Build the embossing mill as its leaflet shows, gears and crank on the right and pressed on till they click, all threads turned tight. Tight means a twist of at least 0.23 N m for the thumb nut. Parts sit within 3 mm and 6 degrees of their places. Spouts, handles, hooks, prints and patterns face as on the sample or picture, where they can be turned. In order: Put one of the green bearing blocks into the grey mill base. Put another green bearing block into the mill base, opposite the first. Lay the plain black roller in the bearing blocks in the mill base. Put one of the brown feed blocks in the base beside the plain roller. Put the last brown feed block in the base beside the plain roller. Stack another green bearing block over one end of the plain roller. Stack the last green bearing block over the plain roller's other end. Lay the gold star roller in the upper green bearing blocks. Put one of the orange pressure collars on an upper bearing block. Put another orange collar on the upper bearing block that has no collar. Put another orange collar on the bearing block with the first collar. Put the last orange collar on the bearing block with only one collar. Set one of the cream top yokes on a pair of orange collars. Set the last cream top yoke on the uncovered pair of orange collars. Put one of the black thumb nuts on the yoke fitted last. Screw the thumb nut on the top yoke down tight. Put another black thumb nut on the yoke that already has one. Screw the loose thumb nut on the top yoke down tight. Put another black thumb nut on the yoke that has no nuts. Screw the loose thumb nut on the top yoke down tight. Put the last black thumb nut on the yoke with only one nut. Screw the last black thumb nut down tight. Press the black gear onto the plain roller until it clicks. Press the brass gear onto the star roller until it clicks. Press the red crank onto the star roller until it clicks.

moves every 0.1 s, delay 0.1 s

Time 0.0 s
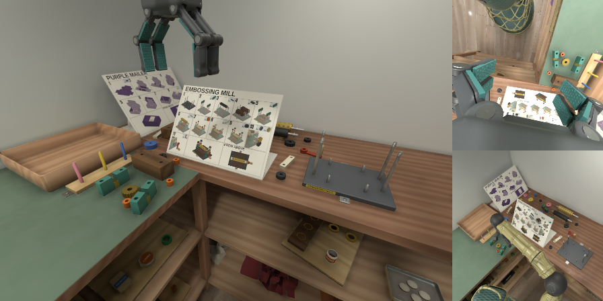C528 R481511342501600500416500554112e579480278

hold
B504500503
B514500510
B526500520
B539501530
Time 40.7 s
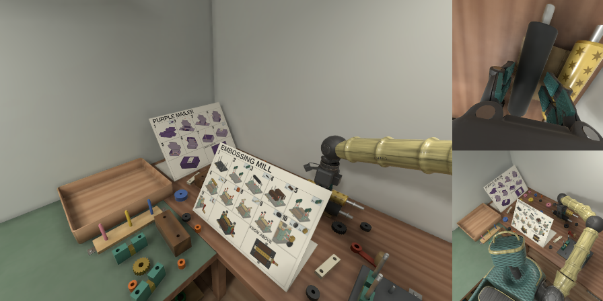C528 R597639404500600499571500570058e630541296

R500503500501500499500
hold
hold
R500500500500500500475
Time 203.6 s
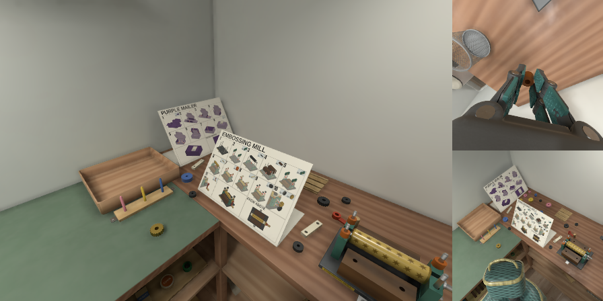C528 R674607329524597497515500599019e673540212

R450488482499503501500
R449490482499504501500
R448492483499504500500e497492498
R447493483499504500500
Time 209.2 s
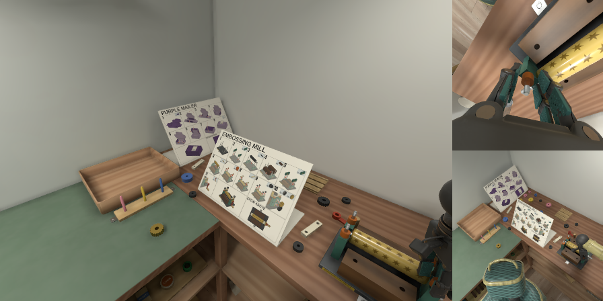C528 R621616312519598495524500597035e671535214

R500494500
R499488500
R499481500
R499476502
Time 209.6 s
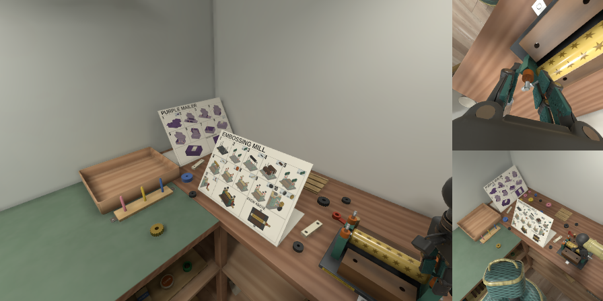C528 R621613312519598495524500597035e671534214

R497475506
R494477513500498501500e496492509
R492480524501496502500e495494517
R491483535501493503500
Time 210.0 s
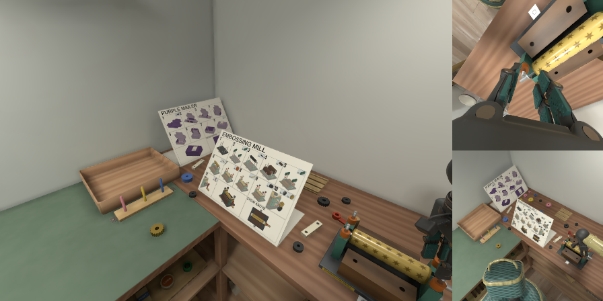C528 R620603316518598496522500597035e669530215

R491486543501490504500
R491489548502488505500
R492493551503487505500
R493497552503486504500
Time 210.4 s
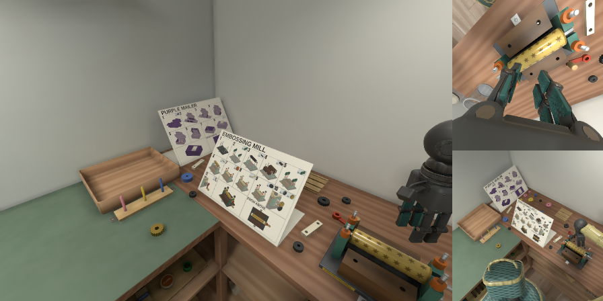C528 R616597335512599500507499600035e666528227

R493503552502486504500
R492508552502486504500
R490514549502487503500
R486520545503487503500
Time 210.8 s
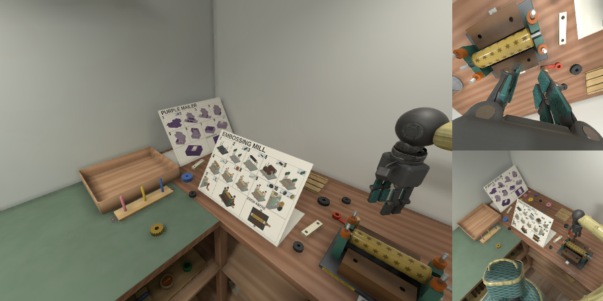C528 R612599360505600504485497599035e660531249

R482526540503486503500e492521536
R477531533502486502500e493523533
R473535524501487502500
R469537516501487502500
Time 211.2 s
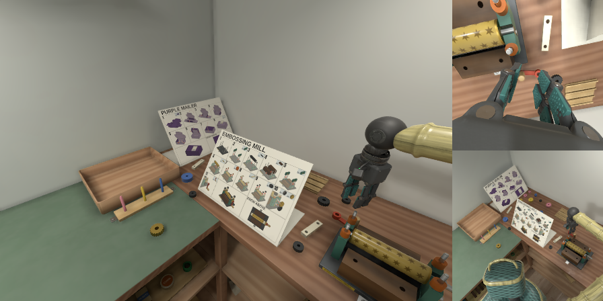C528 R604610373500600506468495595035e657538261

R466539509501486501500
R466538503501487501500
R467536498501489501500
R471531495501492501500
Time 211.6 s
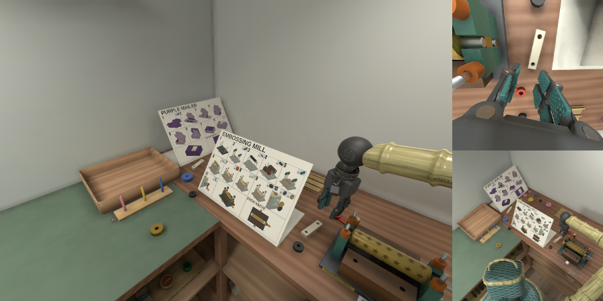C528 R591626376497600506450494587035e654546271

R476525495500495501500
R484517496
R491511497
R496506498500500500500
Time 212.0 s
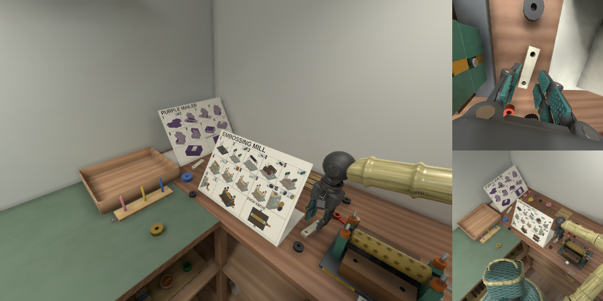C528 R582636375496600506445493583035e652551276

R498502499
hold
hold
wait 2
R500500500
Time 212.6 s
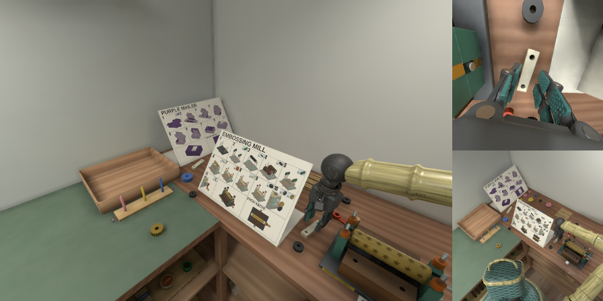C528 R581637374496600506445493583035e652551277

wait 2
R499504499
R498509499
R498514499
R499516500
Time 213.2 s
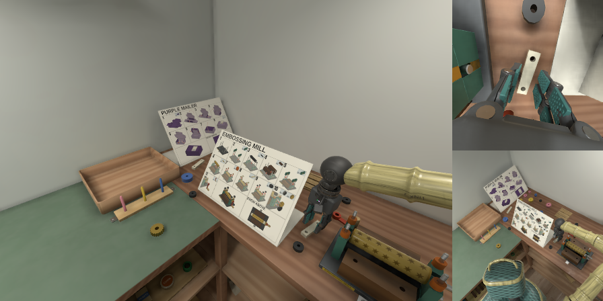C528 R581641374496600506445493583035e652553277

R499513500
R500509499
hold
R500501500
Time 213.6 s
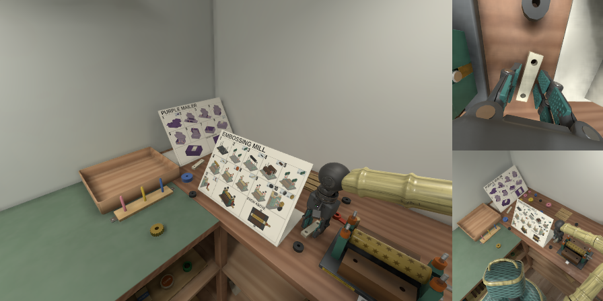C528 R580645374496600506445493583035e652555278

R500501500500500500475
hold
hold
hold
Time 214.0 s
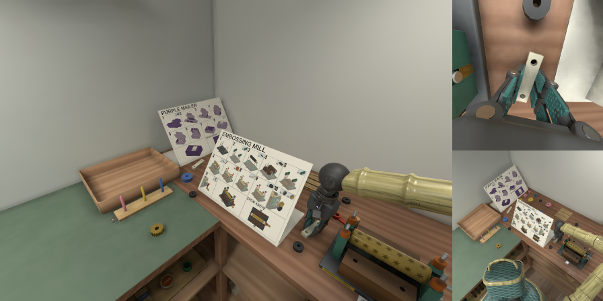C528 R581645374496600506445493583022e652555278

hold
hold
R500497501
R501493501
R507487503
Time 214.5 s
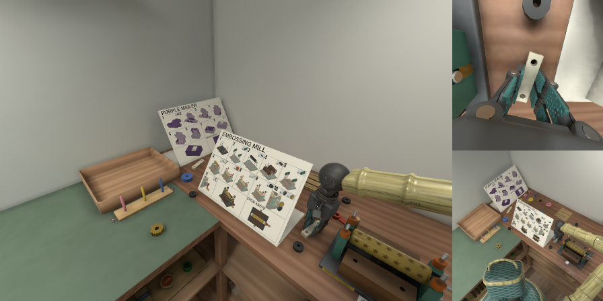C528 R581644374496600506445493583022e652554278

R515482505500499500500
R526476508499498500500
R535473509499498500500
R540470507499497499500
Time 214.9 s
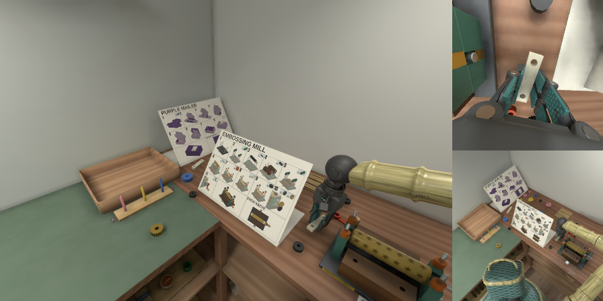C528 R587637376496600505444494582022e653552275

R543468503499497499500
R542467497499497499500
R541466491499496499500
R538466482499496499500
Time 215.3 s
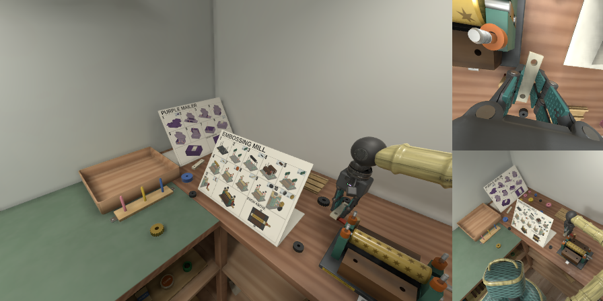C528 R607622377497600503440495580022e658547265

R535466475499496500500
R530469468500496500500e517494462
R526473462500497500500
R522477457500497500500
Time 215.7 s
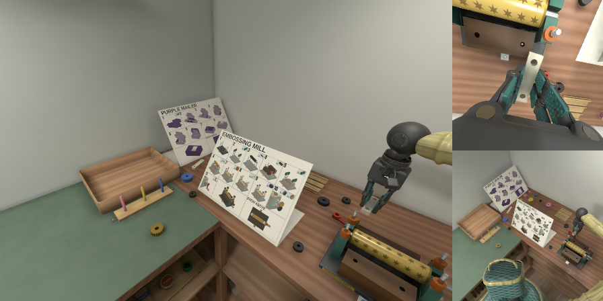C528 R620610367497600503435495576022e664544253

R518481452500496500500
R514486449500496500500
R511490447500496501500
R508495449500497501500
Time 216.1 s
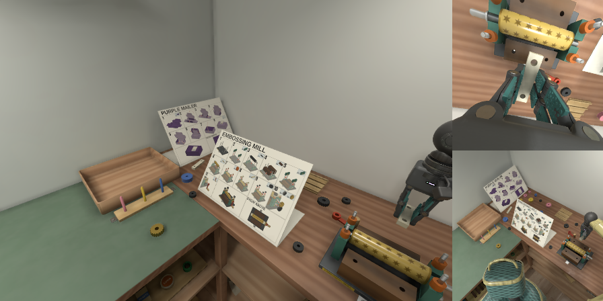C528 R629602347497600504431495573022e671543231

R506500452500498501500
R503504460500498501500
R501506470
R500506482
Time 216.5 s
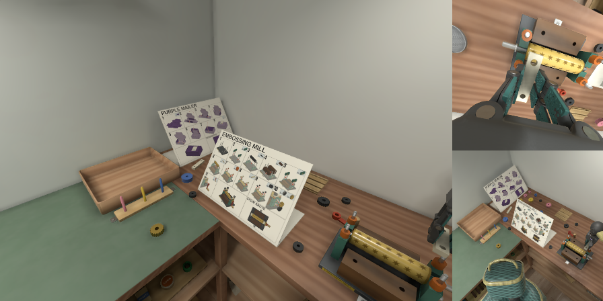C528 R632601327495600506429493570022e675546211

R499505490
hold
hold
hold
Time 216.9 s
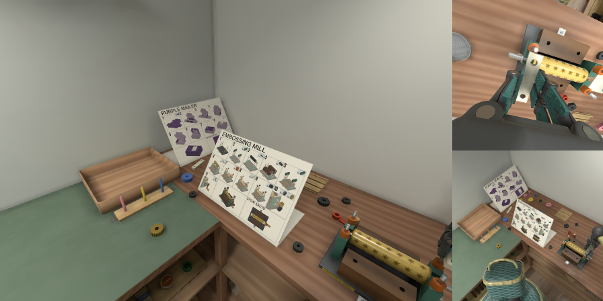C528 R632603321495600505429493570022e676548205

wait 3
R499500499500500499500
R497501498499500499500
R495501497499500499500
R495500497498500498500
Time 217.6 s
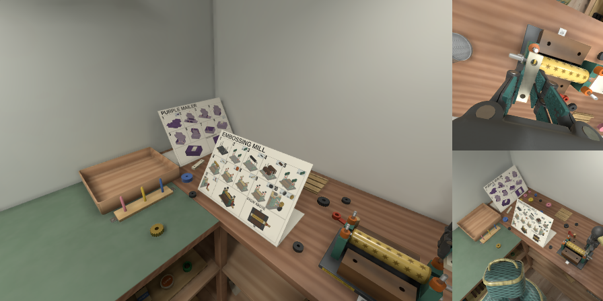C528 R631603321496600504429494570022e675547206

R495500496
R495500497498500499500
R495501497498500499500
R495501497
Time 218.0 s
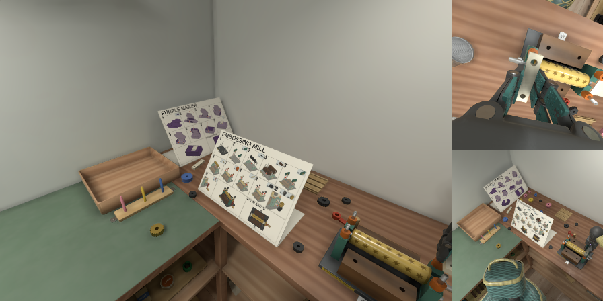C528 R629604319498600501428497570022e675546207

R496502497499500499500
R498504498
R499505500
R500506502e502507501
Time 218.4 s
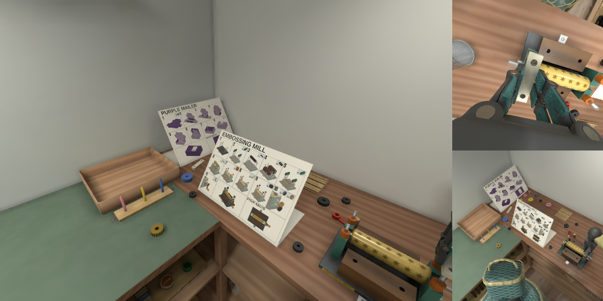C528 R628605318499600500428499570022e675546207

R500505502e501506503
R500505502498500500500
R499505502497500500500
R499505502497500500500
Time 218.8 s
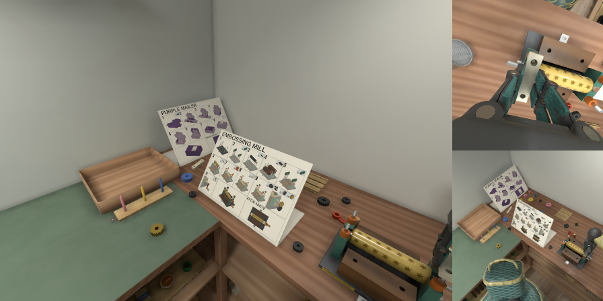C528 R628607319499600499428500570022e675547209

R499505502498499500500
R499505502499499500500
R499506502
R500505502
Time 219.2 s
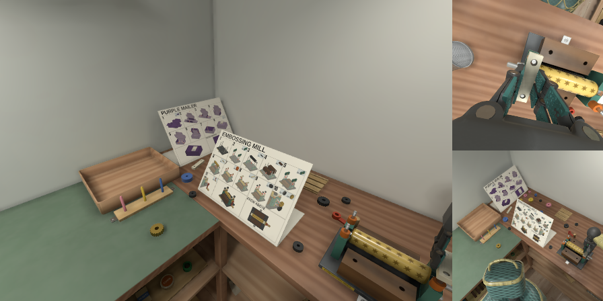C528 R628610319499600495428502570022e675547211

R500504501503500500500
R500503500504500500500
R500504499504500500500
R499505499
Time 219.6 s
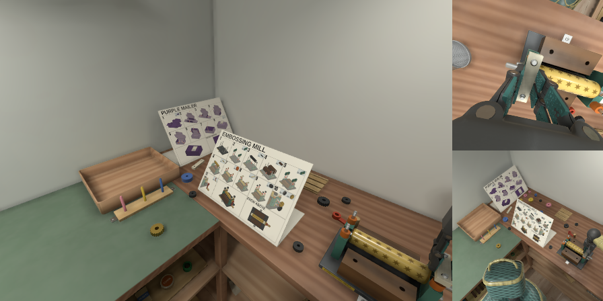C528 R628612319499600498428500570022e676549209

R499505500501500500500
hold
R499502500
hold
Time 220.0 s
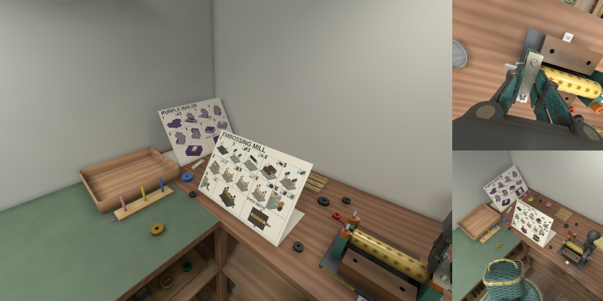C528 R628613319499600501428499570022e676550208

hold
R500500500500500500500
hold
hold
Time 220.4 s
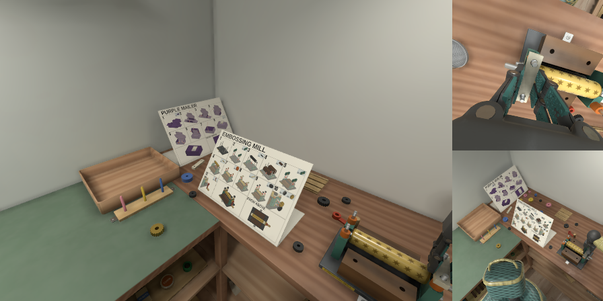C528 R628613318499600501428499570022e676550208

hold
R499500500500500500513
hold
hold
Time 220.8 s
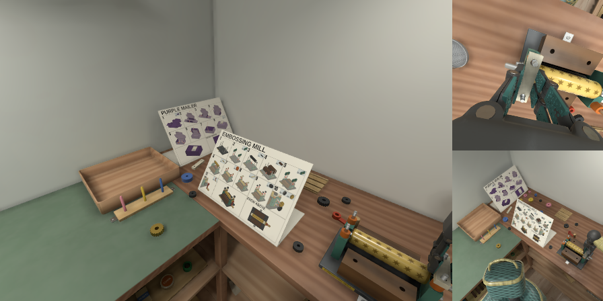C528 R628613318499600501428499570035e676550208

hold
R499498501
R499496500
R499492500
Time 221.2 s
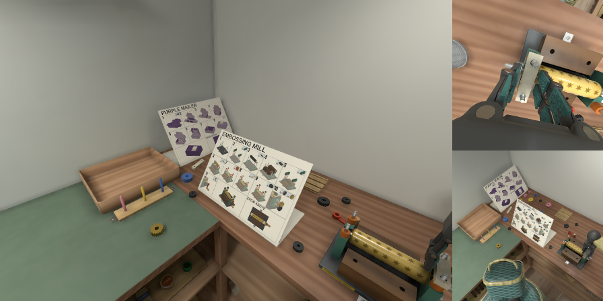C528 R628613319499600501428499570035e676550208

R499485500
R497480501500501500500
R493477504499504500500
R486476508499508500500
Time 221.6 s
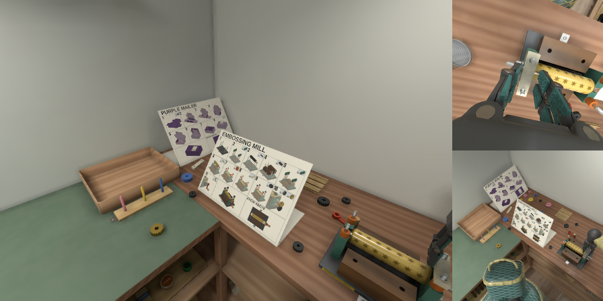C528 R627606319499600501429499571035e675546209

R477476513500515499500
R468479516500521499500
R462482519501526499500
R459487521501528499500e486478535
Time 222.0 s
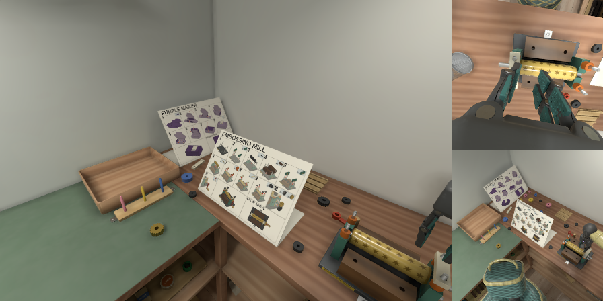C528 R619597323500600501445499584035e672539216

R457493521501529499500
R456498521501529500500
R457503521501529500500
R457507521502530500500
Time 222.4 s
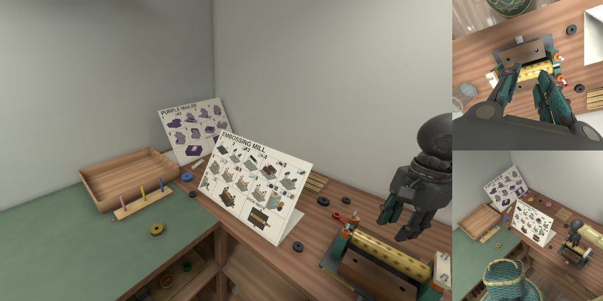C528 R601594332502600502484499599035e665529231

R457509521502530500500
R457510520502528500500
R459509519502526500500e476487536
R464507517502522500500
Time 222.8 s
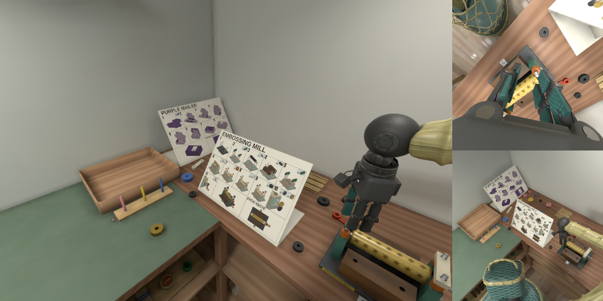C528 R580598342504600503532496595035e652519252

R471505514502515500500
R479502510502509500500
R487500506501505501500
R494500503
